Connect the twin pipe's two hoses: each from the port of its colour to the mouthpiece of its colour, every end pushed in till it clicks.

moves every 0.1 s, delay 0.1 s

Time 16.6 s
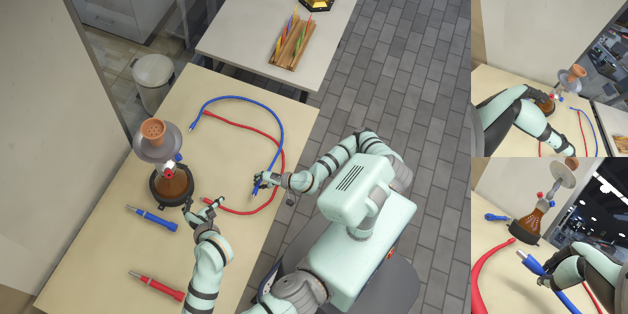C563 R521855402445583504428450549008t513527605i517548606m504548607e622830433 L478755346533540586589457485081t513510603i518411604m503411605e474774248

R496486498502506519500
R495486498502506518500
R494486499502507518500t508550464
R493486499502508518500
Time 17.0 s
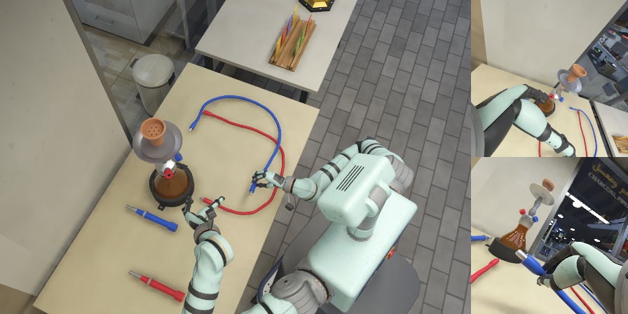C563 R518849401425565512449432553008t513527605i518547606m504548607e623837426 L478755346533540586589457485081t513510603i518411604m503411605e474774248

R492485498503508518500e491516482
R492485497503508517500e487514482
R492485497503509516500e486515479
R491484497503510516500e483514477
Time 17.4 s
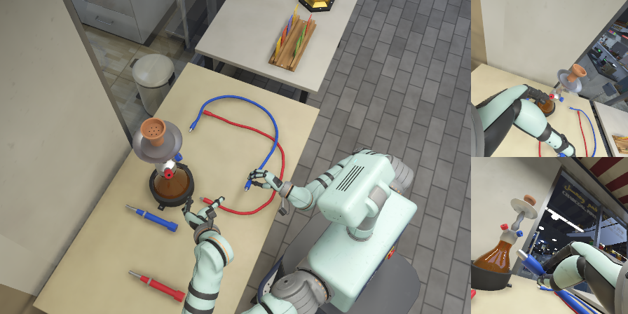C563 R513842401413543525476420555008t513527605i518548606m504548607e618844417 L478755347533540586589457485081t513510603i518411604m503411605e474774248

R490482496504511516500e479513477
R489481495505511515500
R488480495505512513500
R486476495507512511500
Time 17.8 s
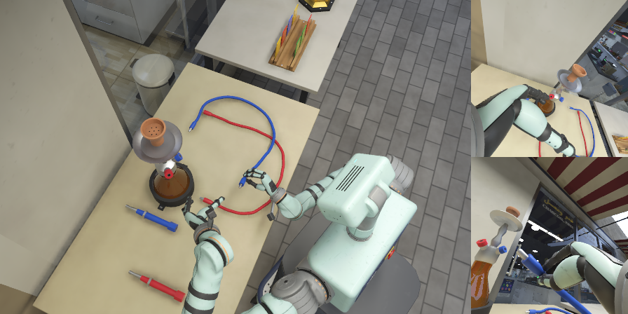C563 R508834400411520542505414551008t513527605i518548606m504548607e608849406 L478755346533540586589457485081t513510603i518411604m503411605e474774248

R485474495509512509500
R484472495510513506500i497466477
R483470494512513503500
R483470494514512499500e467488498
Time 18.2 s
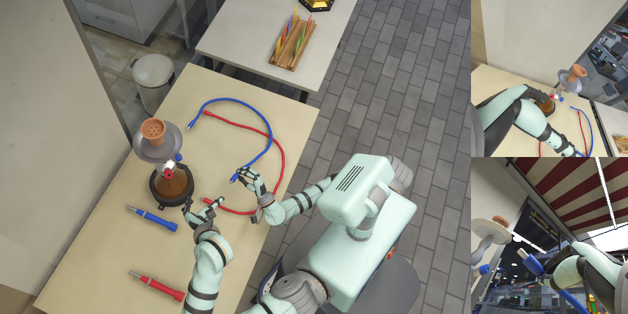C563 R501822398420503560524410536008t513527605i518548606m504548607e593848399 L478755346533540586589457486081t513510603i518411604m503411605e474773248

R484471494514510496500
R484472495514509493500m501477487
R485473496513508490500
R485473497512507488500
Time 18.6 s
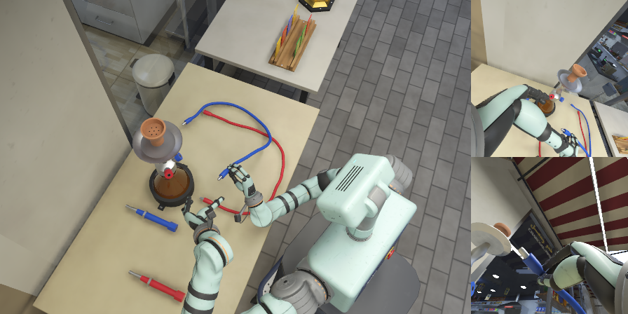C563 R493810396431494572520403512008t513527605i518548606m504548607e582842401 L478755346533540586589457485081t513510603i518411604m503411605e474773248

R484473498512507487500i497465477
R483474501512507487500
R482475504511507487500e481478515
R482481510511506486500t508551464
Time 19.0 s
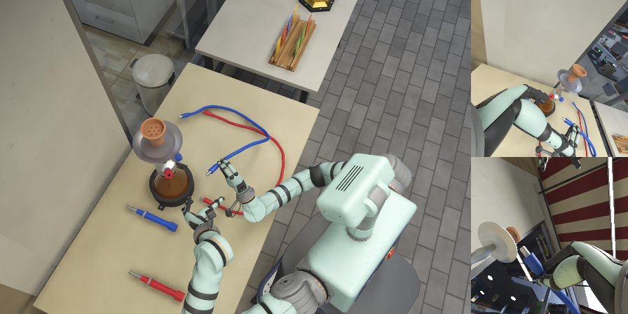C563 R485799396439494579501400493008t513527605i517548606m503547607e573834406 L478755346533540586589457485081t513510603i518411604m503411605e474773248

R484488515511506486500
R488497520511507486500
R491505523510507485500
R493511523510506486500m502478486
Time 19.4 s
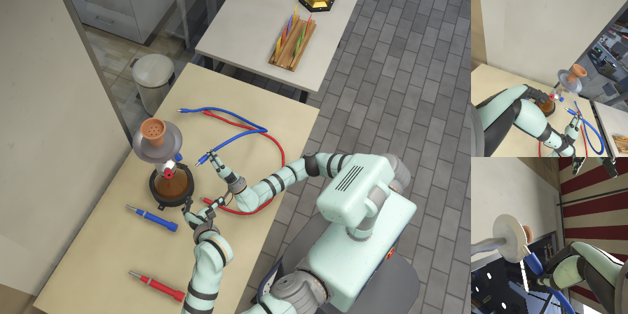C563 R478796404446493584478405478008t513527606i517548607m503547607e571827413 L478755346533540586589457485081t513510603i518411604m503411605e474773248

R493515524510507486500
R491517523509507486500
R488516520509506487500e496489508
R486511512507505490500e491489503
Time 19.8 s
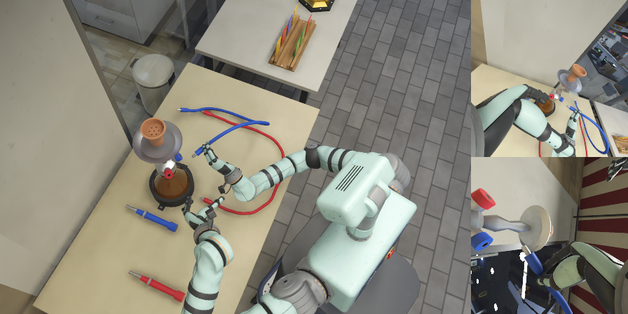C563 R474803414453490588457416468008t514527606i517548607m503546607e571823418 L478755346533540586589457485081t513510603i518411604m503411605e474773248

R485505504505504492500
R487503500505503493500
R490501499504503494500
R495500499502502496500
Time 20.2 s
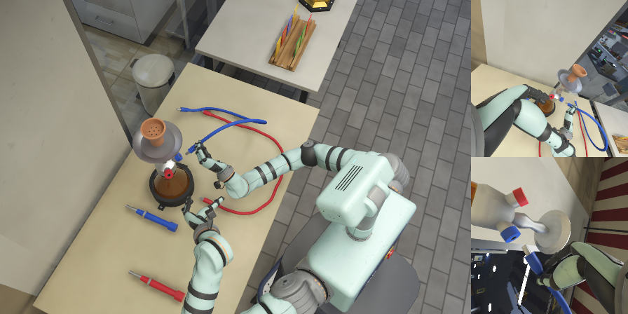C563 R467806416458488590445424464008t514526606i517548607m503546607e566821415 L478755346533540586589457485081t513510603i518411604m503411605e474773248

R499498500
hold
hold
hold
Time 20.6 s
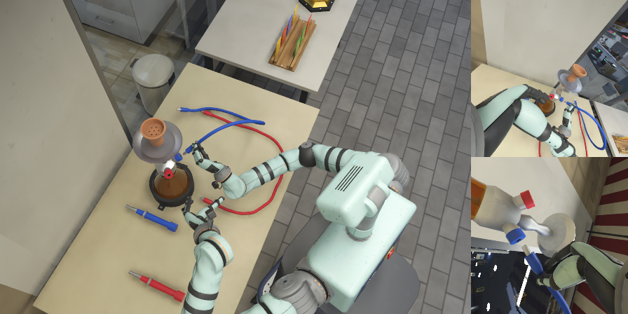C563 R466806416459488590443426464008t514526606i517548607m503546607e566820415 L478755346533540586589457485081t513510603i518411604m503411605e474773248

hold
hold
hold
hold
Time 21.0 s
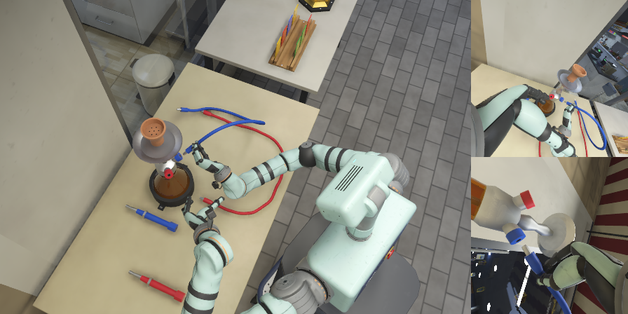C563 R466806416459488590443426464008t514526606i517548607m503546607e566820415 L478755346533540586589457485081t513510603i518411604m503411605e474773248

hold
hold
hold
hold
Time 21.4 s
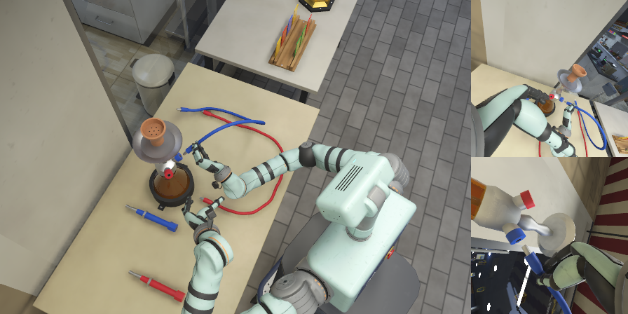C563 R466806416459488590443426464008t514526606i517548607m503546607e566820415 L478755346533540586589457485081t513510603i518411604m503411605e474773248

hold
hold
hold
hold
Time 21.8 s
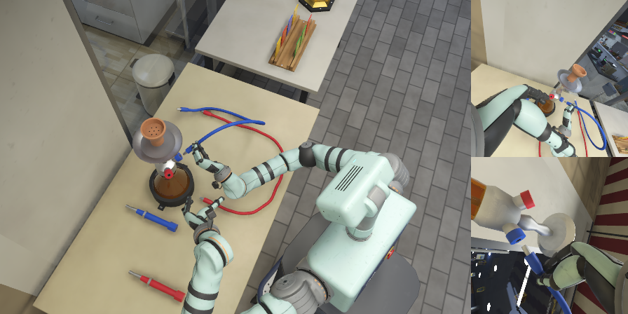C563 R466806416459488590443426464008t514526606i517548607m503546607e566820415 L478755346533540586589457485081t513510603i518411604m503411605e474773248

hold
hold
hold
hold
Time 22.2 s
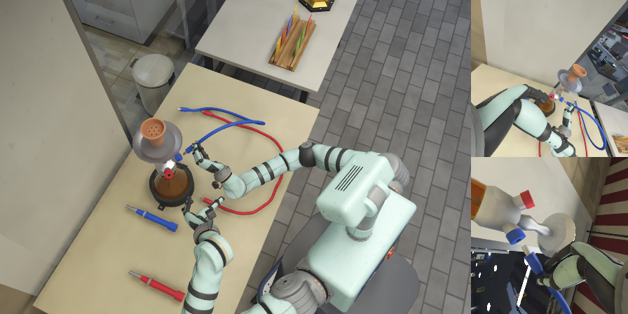C563 R466806416459488590443426464008t514526606i517548607m503546607e566820415 L478755346533540586589457485081t513510603i518411604m503411605e474773248

hold
hold
hold
hold
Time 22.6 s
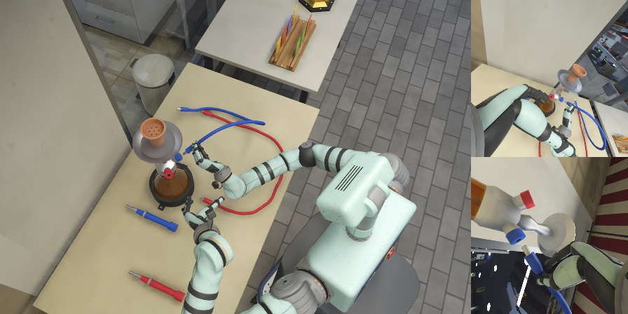C563 R466806416459488590443426464008t514526606i517548607m503546607e566820415 L478755346533540586589457485081t513510603i518411604m503411605e474773248

hold
hold
hold
hold
